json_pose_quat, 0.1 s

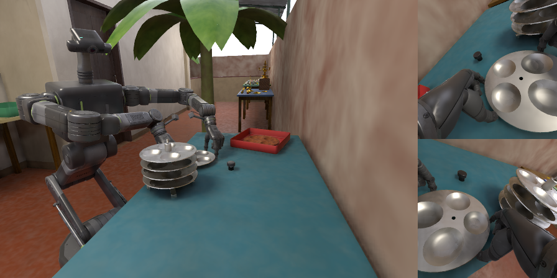R 476 136 19, 6 19 -98, 94 -35 -1, 53, tips 11 1 124, 14 94 125, 6 44 74, -10 40 66, -21 39 60. L 539 310 19, -7 -19 -98, -94 34 0, 51, tips 12 -3 124, 13 -94 125, 6 -44 74, -10 -40 66, -21 -40 59. Base. Camera 1155 -502 407, -58 76 -30, 80 60 -3
{"right": {"position": [0.476, 0.136, 0.019], "rotation": [0.061, -0.816, -0.568, -0.081], "gripper": 0.053, "thumb": [0.011, 0.001, 0.124], "index": [0.014, 0.094, 0.125], "middle": [0.006, 0.044, 0.074], "ring": [-0.010, 0.040, 0.066], "little": [-0.021, 0.039, 0.060]}, "left": {"position": [0.539, 0.310, 0.019], "rotation": [0.083, 0.572, -0.814, 0.056], "gripper": 0.051, "thumb": [0.012, -0.003, 0.124], "index": [0.013, -0.094, 0.125], "middle": [0.006, -0.044, 0.074], "ring": [-0.010, -0.040, 0.066], "little": [-0.021, -0.040, 0.059]}, "base": [0.000, 0.000, 0.000]}

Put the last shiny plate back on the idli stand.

{"right": {"position": [0.477, 0.136, 0.054], "rotation": [0.063, -0.816, -0.569, -0.084], "gripper": 0.051, "thumb": [0.016, 0.003, 0.124], "index": [0.015, 0.092, 0.126], "middle": [0.006, 0.044, 0.073], "ring": [-0.010, 0.040, 0.065], "little": [-0.021, 0.039, 0.059]}, "left": {"position": [0.538, 0.306, 0.053], "rotation": [0.084, 0.570, -0.816, 0.057], "gripper": 0.049, "thumb": [0.015, -0.004, 0.124], "index": [0.015, -0.092, 0.126], "middle": [0.006, -0.044, 0.072], "ring": [-0.010, -0.040, 0.065], "little": [-0.021, -0.040, 0.058]}}
